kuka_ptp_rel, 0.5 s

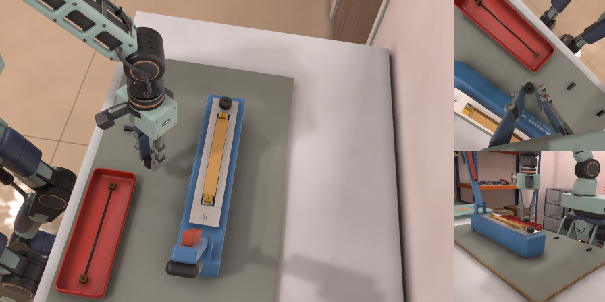R joints 25 29 28 115 -21 41 -40, 464 -14 104, -1 0 -100, -83 56 0, 24. Torso joints 354. Base. Camera 635 -595 988, -2 58 -82, 99 14 7

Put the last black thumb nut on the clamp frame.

PTP_REL {A1 13.25, A2 8.16, A3 13.45, A4 -13.56, A5 -9.74, A6 12.54, A7 -60.83}
GRIP(16.4)
